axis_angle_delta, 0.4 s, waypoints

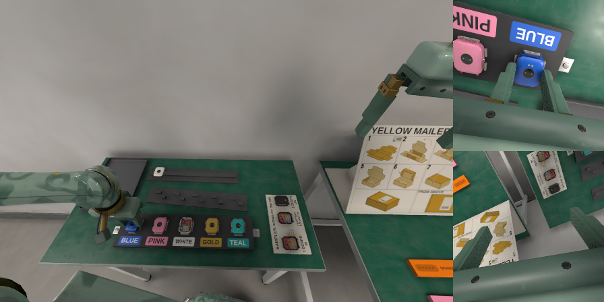R 410 -212 399, 0 0 -100, 0 100 0, 110. L 279 346 41, -1 1 -100, -20 98 1, 35. Base. Camera 147 18 584, 66 15 -74, 22 -98 0

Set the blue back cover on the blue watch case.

right position: 0.0 0.0 0.0
left position: 0.0 0.0 -0.5; gripper: 3.0
base: 0.0 0.0 0.0
